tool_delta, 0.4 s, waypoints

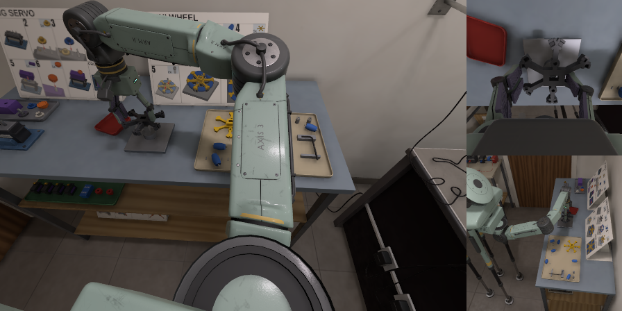R -290 400 464, 0 100 0, 100 0 -7, 79. Base. Camera 489, 0 79 62, 100 0 0

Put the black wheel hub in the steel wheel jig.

R499501510500500497491 B499499500
